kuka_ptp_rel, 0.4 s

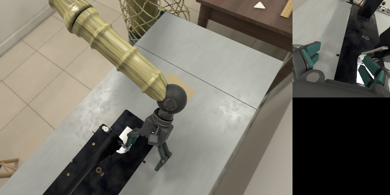R joints 130 74 22 83 56 71 109, 646 -933 797, 0 -71 -71, -100 -1 0, 112. Torso joints 553. Camera 768 -964 1450, -34 29 -90, 79 60 -11

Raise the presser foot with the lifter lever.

PTP_REL {A1 -0.99, A2 -0.90, A3 0.18, A4 -1.44, A5 0.63, A6 -0.93, A7 -0.23}
